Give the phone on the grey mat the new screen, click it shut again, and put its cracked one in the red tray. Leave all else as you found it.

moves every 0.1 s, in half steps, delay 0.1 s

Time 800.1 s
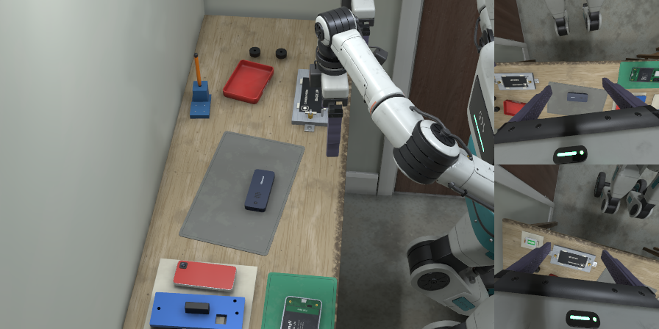C548 R556817622500600500500500400128e621754659 L534800543500600500500500400128e566745476

hold
B505500500
B517500500
B532500500
B545500500
B554500500
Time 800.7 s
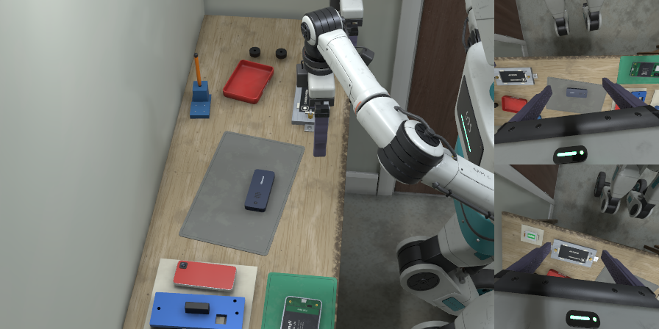C548 R547817622500600500500500400128e614754659 L524800543499600500500500400128e559745476

B556500500
B551500500
B542500500
B528500500
B512500500
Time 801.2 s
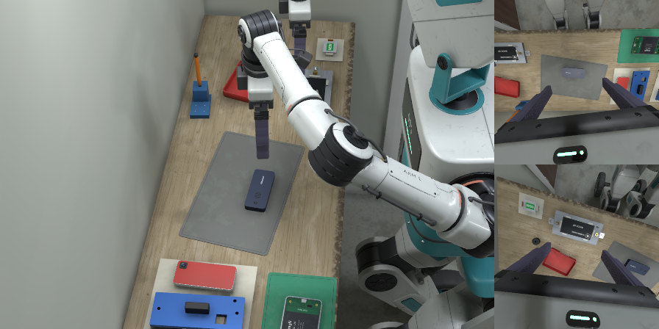C548 R520817622500600500500500400128e586754659 L497800543500600500500500400128e531745476

hold
hold
hold
hold
hold
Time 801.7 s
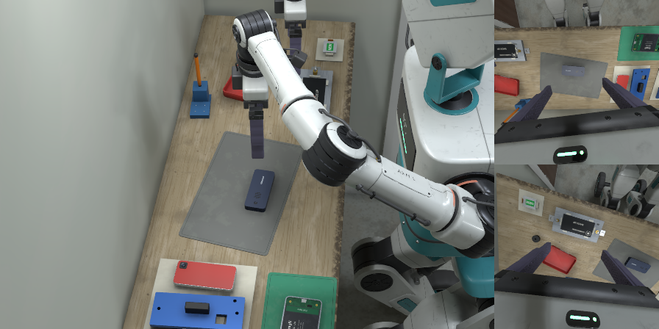C548 R519817622500600500500500400128e584754660 L496800543500600500500500400128e528745476

hold
R500500500500500500460 L503506495510492498460
R500500500500500500460 L504514489521482495460
R500500498500500500460 L506524480533470490460
R500500500500500500463 L509528475540462485500
L508530472543460480460
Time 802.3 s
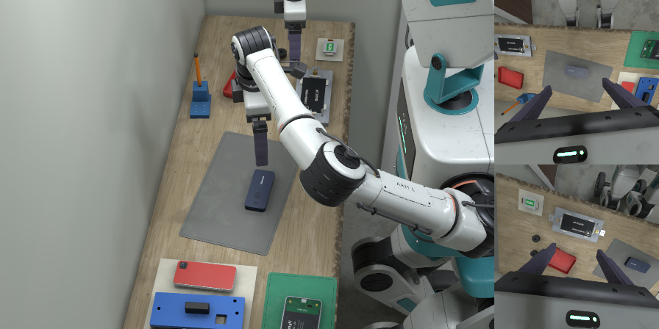C548 R518817622500600500500500400092e584754660 L497803541502599514513514402122e527747463

L508530472544462478472
L510528471545462473500
L510526471544464469500e526568391
L507524470541466466500e533568404
L507524470541468464500e540572413
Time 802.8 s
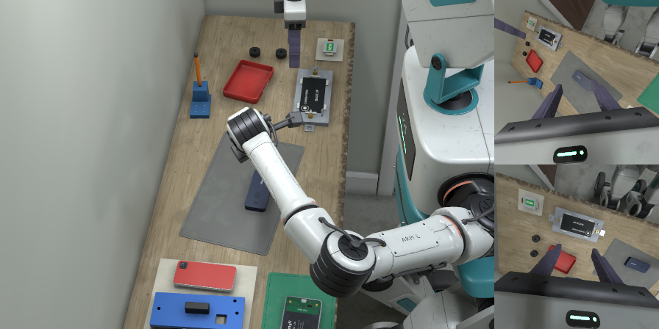C548 R519817622500600500500500400076e584755660 L499811533510583555552543426072e530763431

L507524470541470462500
L507524468542474460500
L507522468541478456500
L508522465539480454500
L506520464539484454500
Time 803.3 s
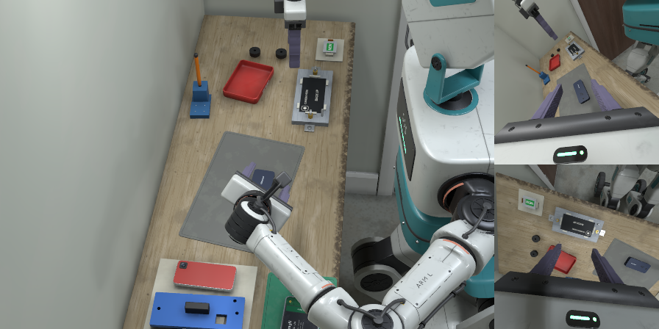C548 R519817622500600500500500400076e584755660 L502817524516550585584539462072e542784411

L506522464540486452500
L506522464540490452500
L507520466537494455500
L504524474525498468500
L503526485514500480500
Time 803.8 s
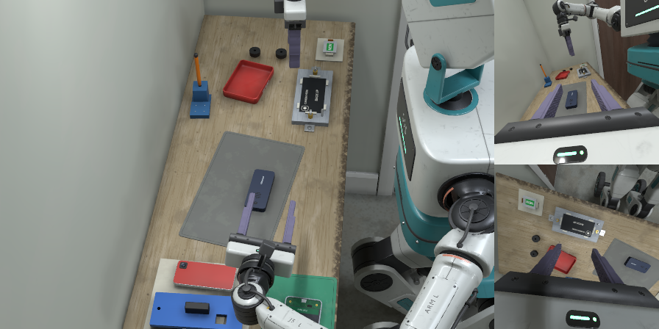C548 R519817622500600500500500400076e584755660 L503823514517508598598508482072e551801405

R500500500 L503518495506500492500
Le498496500
L500500500500500500500
hold
hold
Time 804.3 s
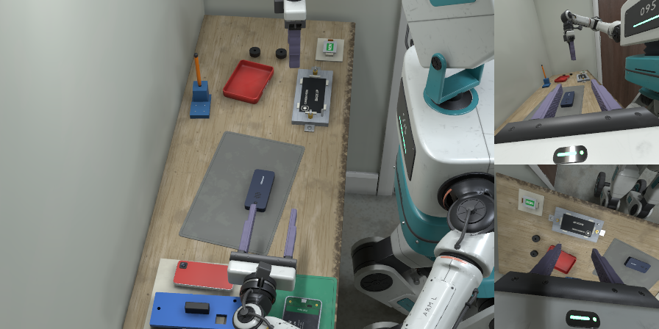C548 R518817622500600500500500400076e584754660 L504826512517500598598500483072e552804406

R500500500500502500500
R500502502498506500500
R503504505496512501500
R504506507492518500500
R504508507490524500500e517520511
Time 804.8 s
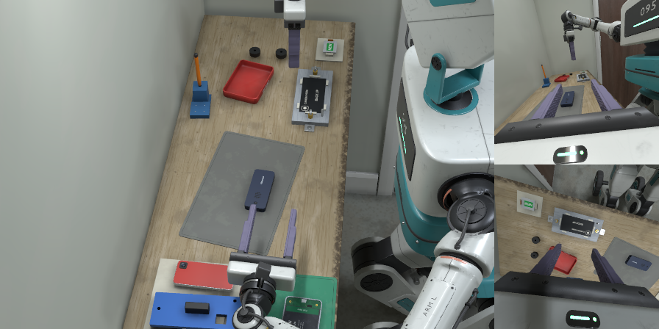C548 R519818623500600498493498400076e585757661 L504827512517500598598500483072e551804406

R504510507487528499500e520528514
R505512505484534500500e520538516
R505518503481538498500e518548516
R503522497478540495500e516556517
R502524489475542491500e512562516
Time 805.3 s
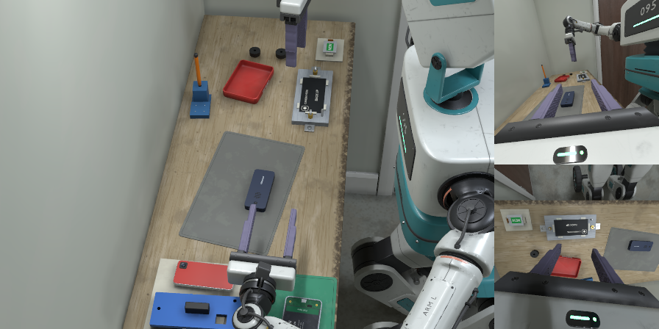C548 R520821624498599485467485407076e589765664 L504826512517500598598500483072e551804406

R499526480473542490500e503564512
R497528468473542488500e496570509
R492528457472540484500e487574505
R488526447471538480500e474578502
R484524438472534476500e462576496
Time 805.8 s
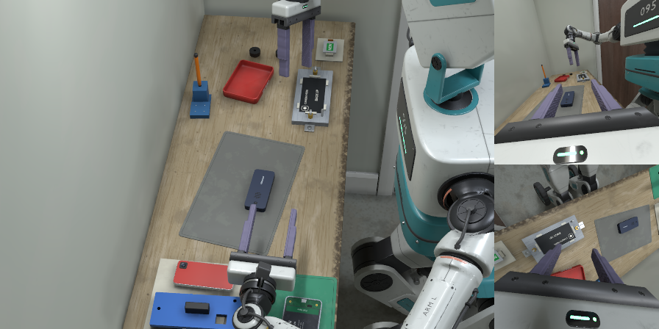C548 R519828617498592461432470433076e589784667 L504827512517500598598500483072e551804406

R477518427474530475500e453570490
R472512422478528474500e443564484
R470508421484524473500e433552478
R467504417490520474500e424540472
R466500413494518475500e419528467
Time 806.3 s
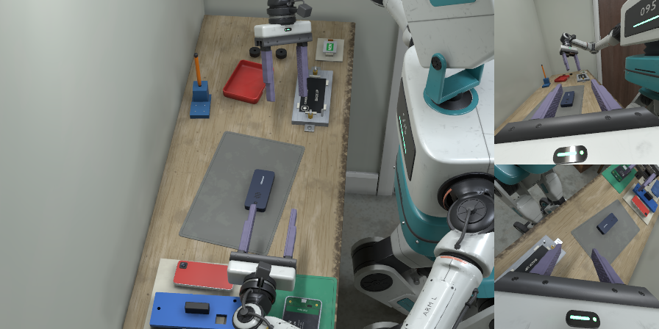C548 R513832598505581442410478461076e575803664 L504826512517500598598500483072e551804406

R470494413500516475500e418518463
R474490412507514476500e415500460
R478490413512514479500e414486454 L500500500
R483488416516512480500e417474451
R486486421521512483500e420464446
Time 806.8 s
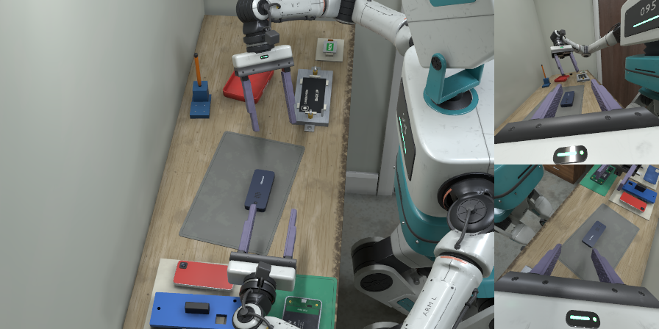C548 R505831574516580443403501475076e551805653 L504827512517500598598500483072e551804406

R487488427524514488500e428458445
R490490437527516494500e436446445
R490490447530516497500e444442445
R490490455531516499500e453438447
R490490463531518503500e461436447 Le500500500
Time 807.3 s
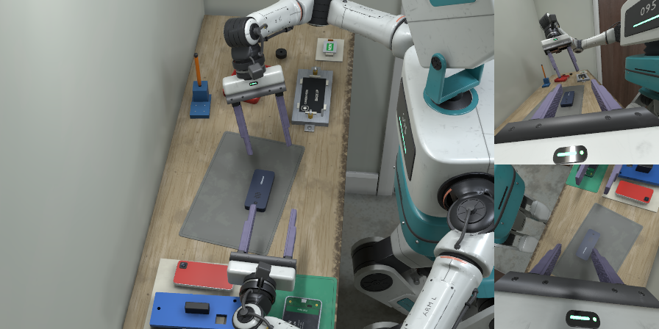C548 R502828554518591464402516492076e530789634 L504827512517500598598500483072e551804406

R489490472530518505500e470438449
R489490480527518508500e480440457
R487492487525518509500e484448458
R486492491523518509500e489452461
R488492494521516510500e495454468
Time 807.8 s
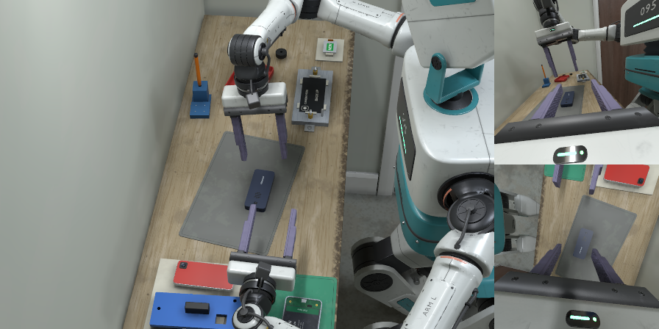C548 R499825548510598485401511511076e524776624 L504827512517500598598500483072e551804406

R489492496517512511500e496464472
R491494498512510509500e497474478
R494496499508508506500e501478485
R496496501505504503500
hold
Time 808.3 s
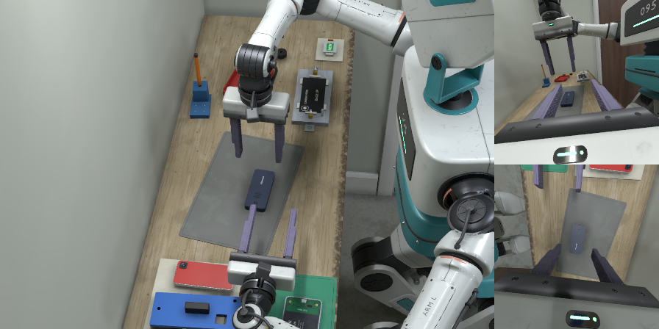C548 R496824547501600499403501523076e523767617 L504827512517500598598500483072e551804406

hold
hold
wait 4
R502526500
R502552500
R500578500
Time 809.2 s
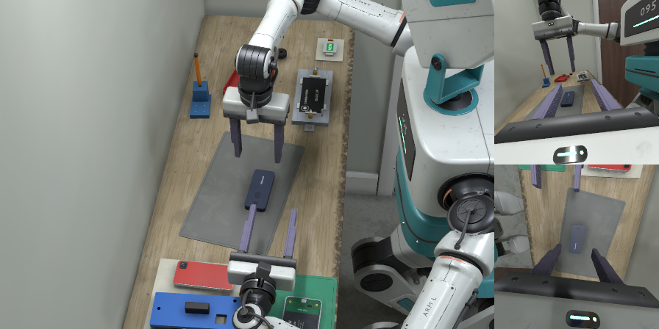C548 R496825547500600500403500523076e523767617 L504827512517500598598500483072e551804406

R500590500
R500582500500500502500
R500558500
R500530500
hold
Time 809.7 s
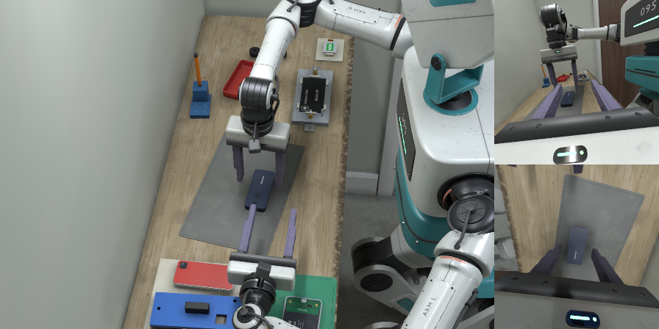C548 R496845547500600500403500523076e522777618 L504827512517500598598500483072e551804406

hold
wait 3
R500498500
hold
hold
hold
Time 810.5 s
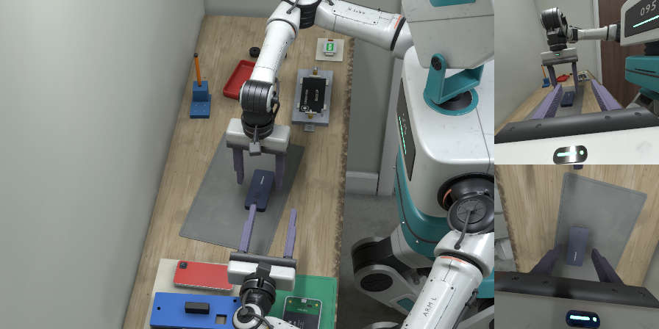C548 R496846547499600500403499523076e522778618 L504827512517500598598500483072e551804406

R498514500500500498483
R498528500
R500530500
R500520500
R500510498
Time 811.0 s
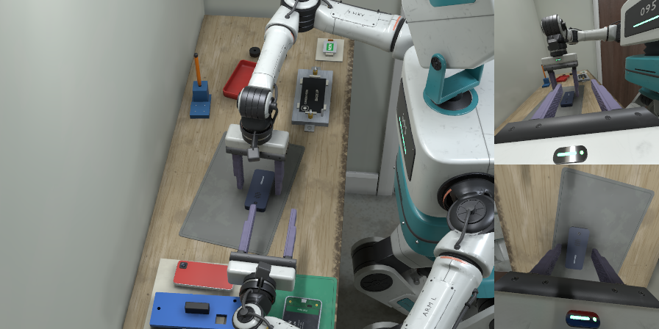C548 R496851547500600500403500523066e521780618 L504827512517500598598500483072e551804406

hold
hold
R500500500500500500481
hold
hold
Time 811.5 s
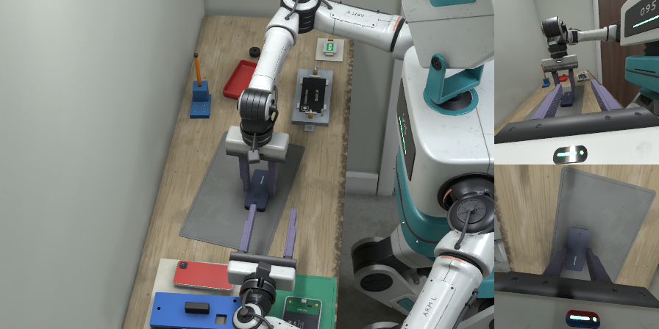C548 R496852547500600500403500523047e521781618 L504827512517500598598500483072e551804406

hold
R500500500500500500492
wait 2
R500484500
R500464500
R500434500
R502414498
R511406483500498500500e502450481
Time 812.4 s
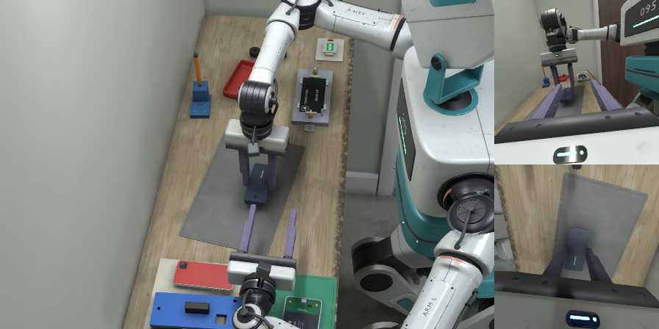C548 R496845547500600500403500523048e522777618 L504827512517500598598500483072e551804406

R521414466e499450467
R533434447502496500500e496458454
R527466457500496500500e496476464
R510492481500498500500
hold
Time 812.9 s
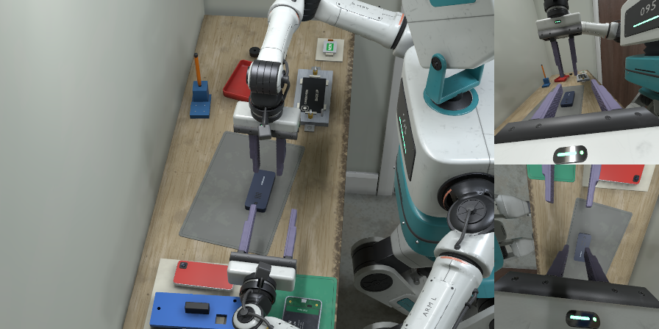C548 R502825538500600500402500521039e521766610 L504827512517500598598500483072e551804406

hold
hold
R493520514500502500537
R486542528500504500500
R478568538500504500500
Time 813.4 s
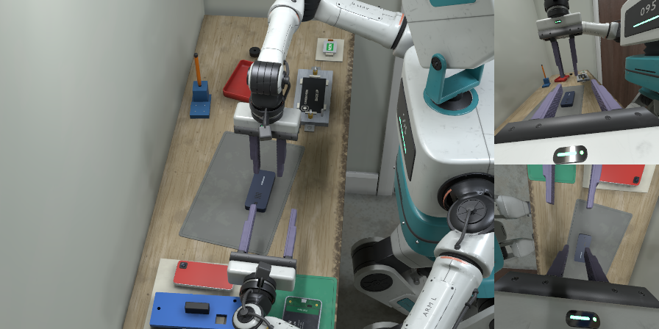C548 R501827539500600500402500521039e521767611 L504827512517500598598500483072e551804406

R476582538500504500500
R484576530500504500500
R493556516
R497530505
hold
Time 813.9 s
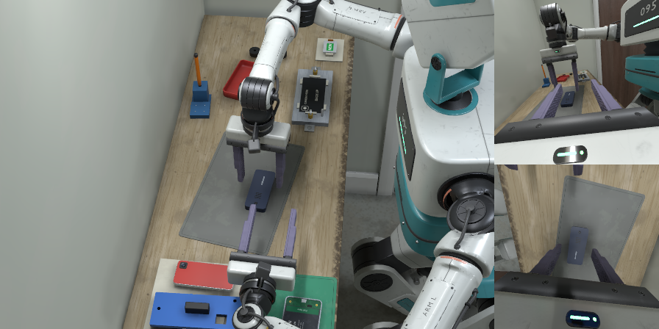C548 R497845547500600500403500524076e522777618 L504827512517500598598500483072e551804406

R500500500
hold
R500502500500500500483
R500514500
R500526500
R500528500
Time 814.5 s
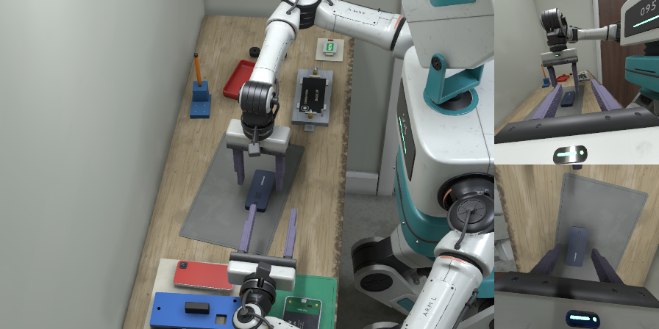C548 R497848547500600500403500524068e521778618 L504827512517500598598500483072e551804406

R500520500500500502500
R500510500
hold
hold
R500500500500500500481
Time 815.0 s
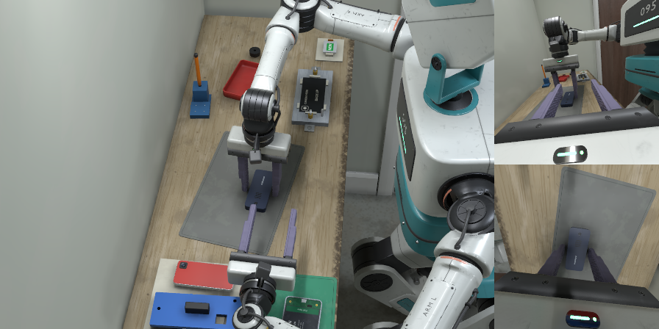C548 R497852547499600500403499524059e521780618 L504827512517500598598500483072e551804406

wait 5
R500500500500500500492
hold
hold
R500484500
R500464500
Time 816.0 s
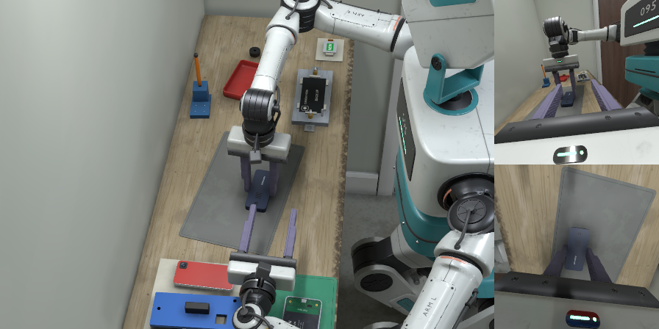C548 R497852547499600500403499524047e521780618 L504827512517500598598500483072e551804406

R500436498
R501414496
R511406483
R521412468500496500500e502448471
R533432447500494500500
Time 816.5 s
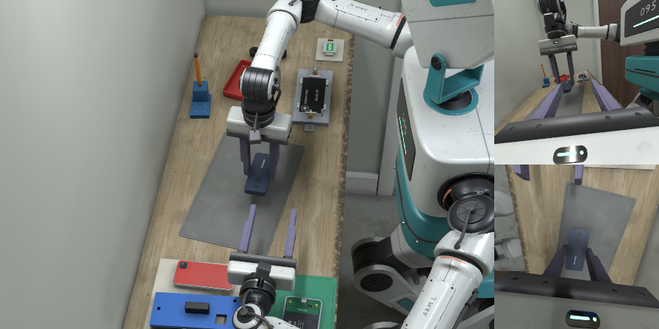C548 R498834545499600500403499524047e522772616 L504827512517500598598500483072e551804406

R540452433500492500500
R537474438502492500500
R526488453500494498500
R515496474
hold
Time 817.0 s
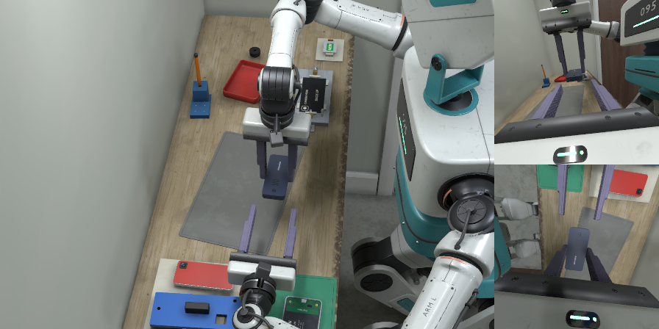C548 R506823531500600501402499518047e521764604 L504827512517500598598500483072e551804406

hold
hold
hold
L505500521500500500490
L510500545
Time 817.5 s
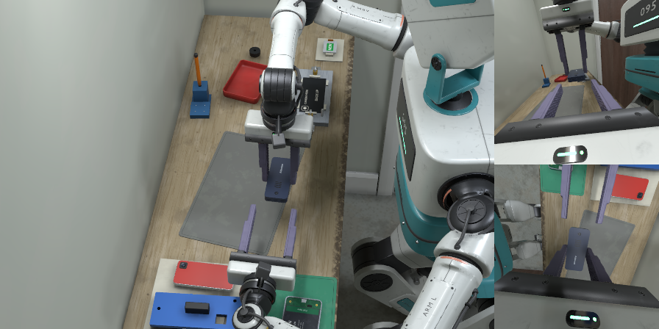C548 R507823530500600500402500518047e521764603 L504827513517500599599500483072e551804406

L513500567
L516500578
L516500578
L514500569e469506528
L510500553498500500500e476502522
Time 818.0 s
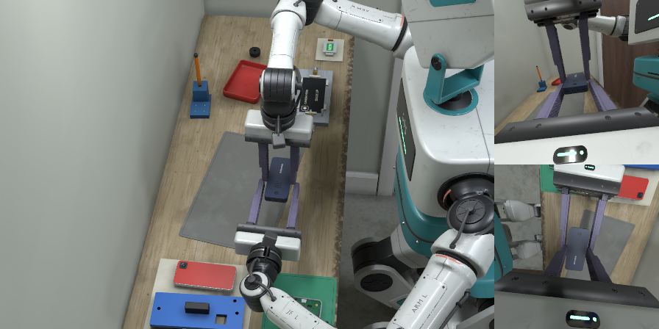C548 R507823530500600500402500518047e521764603 L508827532518500598598500482062e546808411

L508500535e485504516
L504500518500500500500e492502508
Le497502503
hold
R500498500 L500500500500500500475
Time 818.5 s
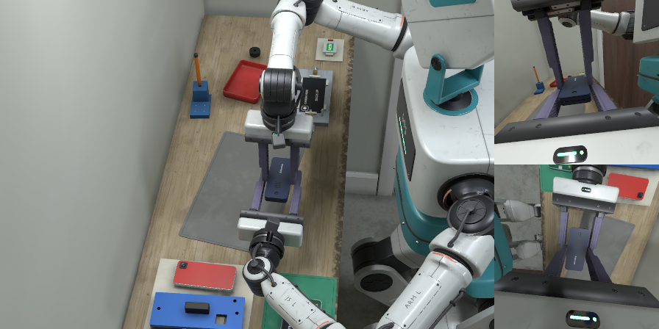C548 R507823530500600500402500518047e521764603 L509827538518500598598500482062e542808415

hold
L500500500
hold
hold
hold
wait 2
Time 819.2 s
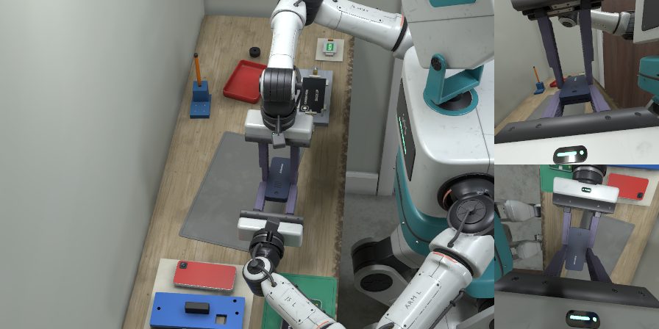C548 R507823530500600500402500518047e521764603 L509827538518500598598500482047e542809415

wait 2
R500496500
R500494500
R500488500
R500484500
R500480500
R498476498
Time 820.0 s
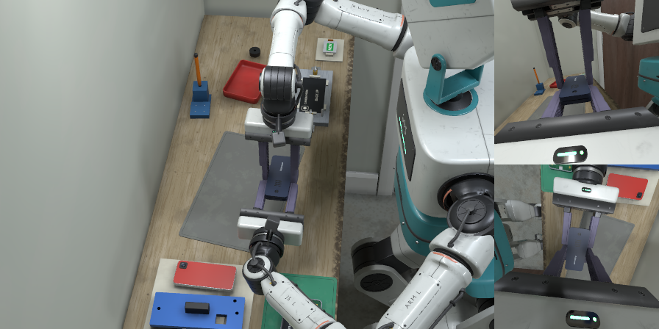C548 R507821530500600500402500518047e521763603 L509825538518500598598500482047e542808415

R498472498
R500482500
R502486500
R502488500
hold
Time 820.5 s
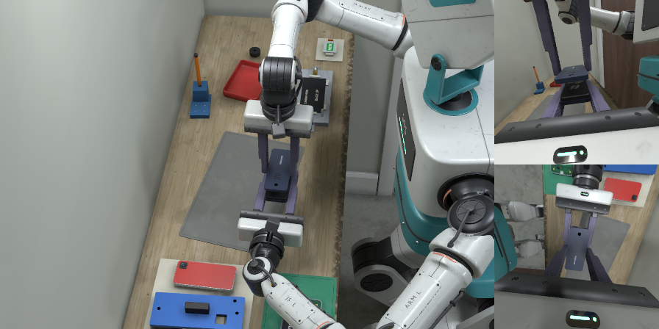C548 R507816530500600500402500518047e522761603 L509827538518500598598500482047e542809415

R500498500
hold
hold
R493500522
R484502545500504502500
R475502571500506500500
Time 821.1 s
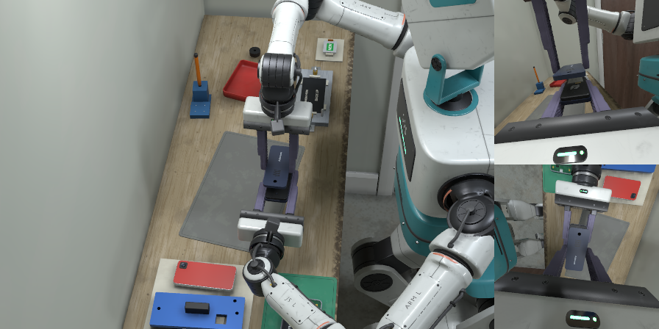C548 R505815534499600500402499519047e522761607 L509827538518500598598500482047e542809415

R471502587502506500500
R468502593500508500500
R468502595500508500500
R468504595502508500500
R470512591502508500500e530510561
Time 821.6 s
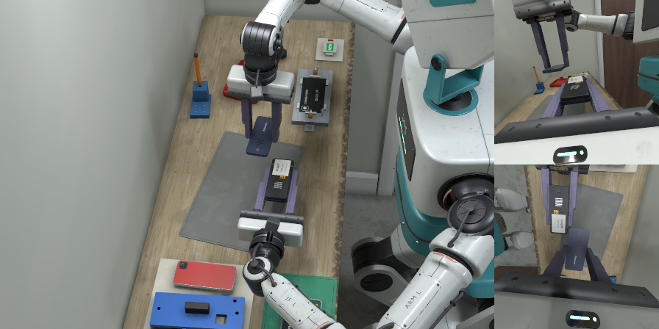C548 R498816557500600500403500525047e527765622 L509827538518500598598500482047e542809415

R474534576502506500500
R480554556500504502500
R487578532
R493592514500502500500
R499600504
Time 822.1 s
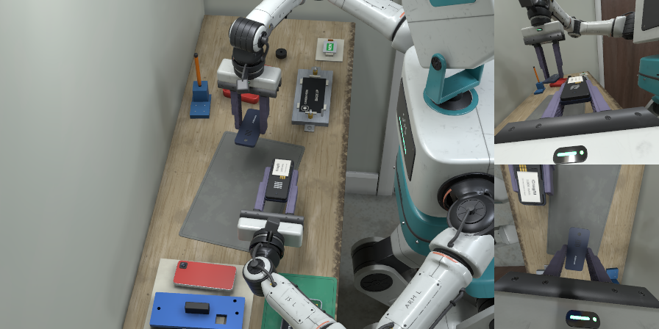C548 R492830572499600500404499529047e532771635 L509827538518500598598500482047e542808415

R500598500
R500582500
R500564500
R500542500
R500524500500500500513
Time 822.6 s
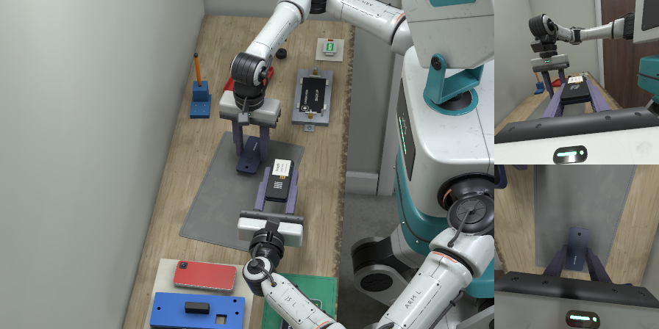C548 R492852573500600500404500530047e531782636 L509827538518500598598500482047e542808415

hold
R500502500
hold
hold
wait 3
R500476500
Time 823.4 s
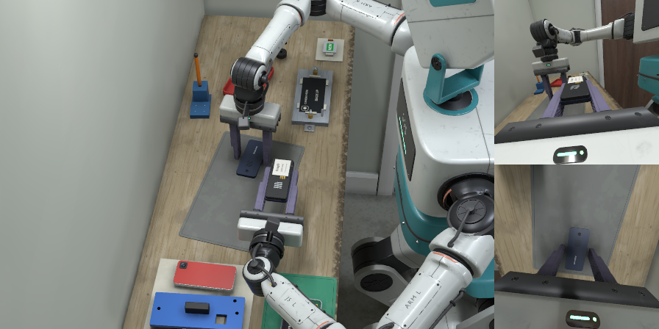C548 R492854572500600500404500530060e531784636 L509827538518500598598500482047e542809415

R500448500
R500420500e504460499
R502404498e503450493
R502394498
R503396493
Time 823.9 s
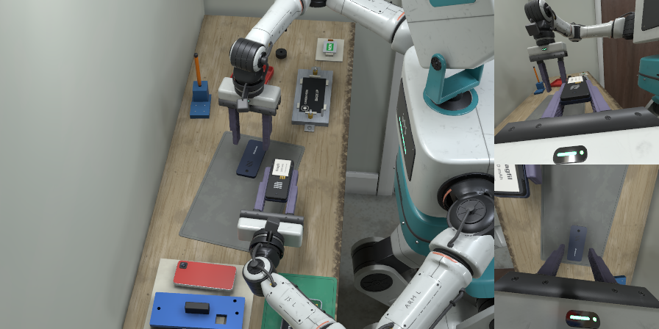C548 R492835572500600500404500530060e532774636 L509827538518500598598500482047e542809415

R509410475500498500500
R516430453500496500500
R523460429502494500500
R529484411502494500500
R533496400500492500500
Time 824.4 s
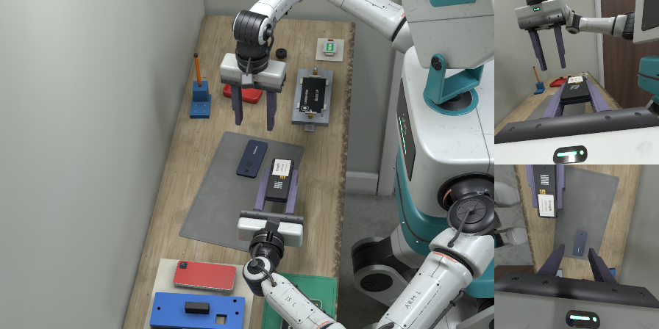C548 R496817563499600501404499527060e529766628 L509827538518500598598500482047e542809415

R534500398498492500500
R535502400498492500500e479480425
R533504404500492500500
R526508424500494500500
R517512451498496498500
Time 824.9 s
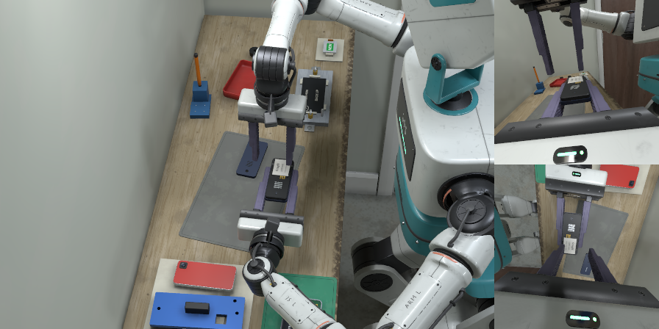C548 R505817536499600501402499520060e522761607 L509827538518500598598500482047e542808415

R507512478
R503508493
R500504500
R498502500
hold
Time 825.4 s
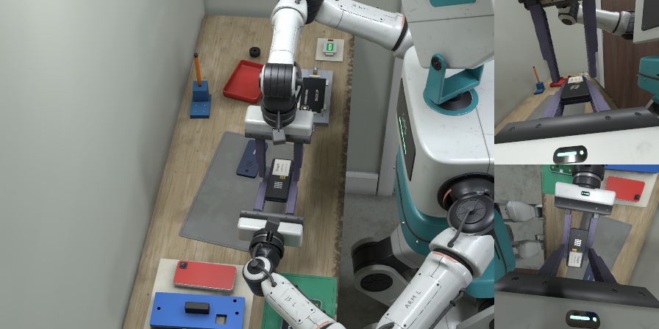C548 R507819529500600500402500518060e521762602 L509827538518500598598500482047e542809415

R500500500
R500502500500500500496
R500510500
R500518500
R500516500
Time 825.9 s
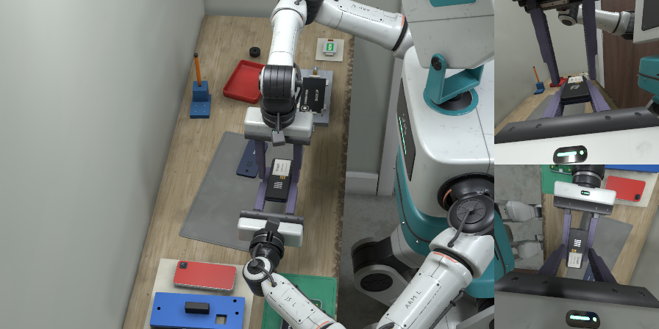C548 R507821529500600500402500518060e521763602 L509827538518500598598500482047e542809415

R500512500
R500508500
hold
hold
R500498500500500500481
hold
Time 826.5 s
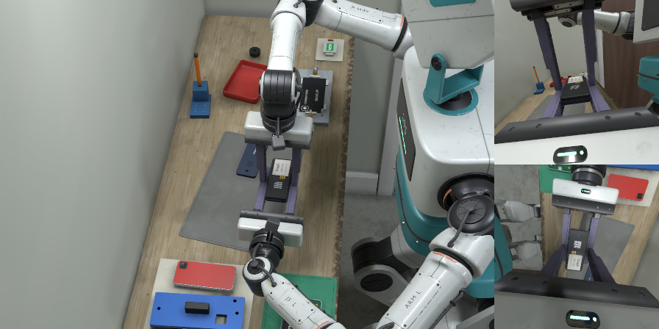C548 R507823529500600500402500518056e520764603 L509827538518500598598500482047e542809415

hold
hold
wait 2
R500498500500500500490
R500494500
R500490500
